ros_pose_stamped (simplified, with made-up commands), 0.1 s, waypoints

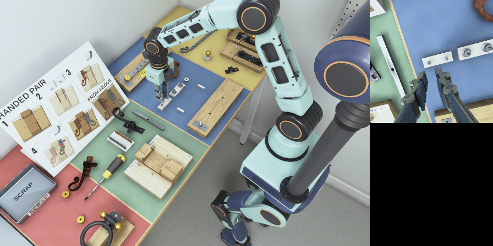R 513 122 83, -1 -1 -100, 12 -99 0, 18. Base. Camera -68 633 1045, 37 -41 -83, -74 -67 -1
pose: {position: {x: 0.5129, y: 0.1215, z: 0.0827}, orientation: {x: 0.998, y: 0.061, z: -0.007, w: 0.003}}
gripper: {position: 0.0181}
base: {forward: 0.0000, left: 0.0000, turn_left: 0.000}

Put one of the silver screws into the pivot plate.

pose: {position: {x: 0.5186, y: 0.1226, z: 0.0627}, orientation: {x: 0.998, y: 0.070, z: -0.004, w: 0.001}}
base: {forward: 0.0001, left: 0.0002, turn_left: 0.000}
